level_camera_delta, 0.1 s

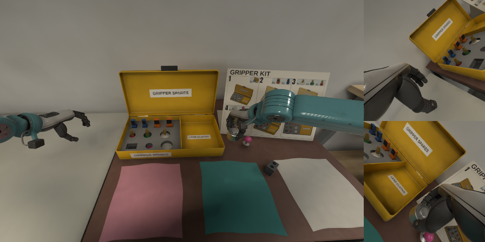R 208 402 390, 0 100 0, -21 0 98, 40, tips 15 18 124, 21 72 125, 4 73 125. L -387 379 374, 7 96 26, -26 27 -93, 50, tips 15 -14 125, 21 -79 126, 4 -80 126. Base. Head -14 41. Camera 496, 0 66 75, 100 0 0

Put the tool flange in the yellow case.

R466483500500485500485t503532491i499480495m500489497 L500500500500500500499t499500500i500500500m500500500 B500500500 E499500
